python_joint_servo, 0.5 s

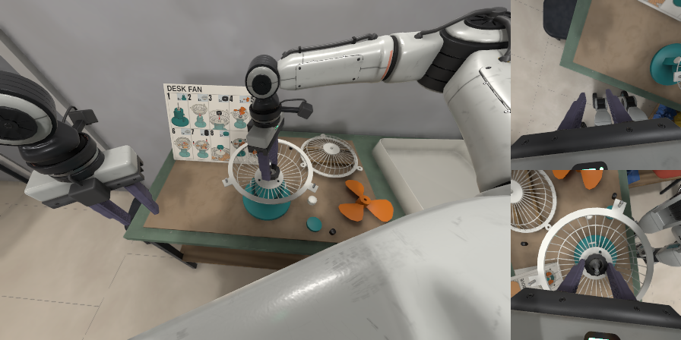R joints 102 38 -106 104 100 -87 -162, 427 -184 182, -9 -9 -99, -72 70 0, 54. L joints 111 42 -106 118 103 -81 -103, 387 156 221, 0 0 -100, 7 -100 0, 49. Torso joints 377. Base. Head -21 51. Camera 141 -27 580, 58 -22 -78, -36 -93 0
right.servo_j([1.783, 0.667, -1.847, 1.814, 1.738, -1.512, -2.831])
right.gripper.move(0.054)
left.servo_j([1.933, 0.731, -1.858, 2.057, 1.789, -1.413, -1.800])
left.gripper.move(0.049)
torso.move(0.377)
base.move(0.000, 0.000, 0.000)
head.move(-0.367, 0.895)

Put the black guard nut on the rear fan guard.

right.servo_j([1.771, 0.659, -1.850, 1.805, 1.729, -1.503, -2.830])
right.gripper.move(0.044)
left.servo_j([1.933, 0.730, -1.858, 2.056, 1.790, -1.413, -1.800])
